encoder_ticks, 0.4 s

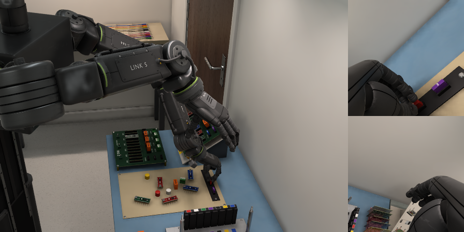R joints 122 34 -112 104 79 -67 73, 560 -101 502, 0 0 -100, 100 0 0, 81, tips 13 -10 103, 18 89 104, 3 90 105, -11 90 102, -24 88 86. L joints 56 40 -112 70 17 -41 111, 528 315 29, 0 0 -100, -91 -42 0, 1, tips 12 -33 105, 20 -46 106, 6 -47 105, -8 -33 50, -18 -33 45. Torso joints 921. Base. Camera 640 -829 1020, -19 82 -54, 97 24 3
3437,2436,772,3233,2949,1284,2880,81,13,-10,103,18,89,104,3,90,105,-11,90,102,-24,88,86,2690,2508,776,2842,2242,1585,3316,1,12,-33,105,20,-46,106,6,-47,105,-8,-33,50,-18,-33,45,921,0,0,2048

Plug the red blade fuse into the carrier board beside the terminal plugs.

3437,2436,772,3234,2949,1284,2880,81,13,-10,103,18,89,104,3,90,105,-11,90,102,-24,88,86,2695,2515,776,2854,2244,1579,3313,0,14,-43,102,19,-41,104,5,-43,103,-8,-33,50,-18,-34,44,921,0,0,2048
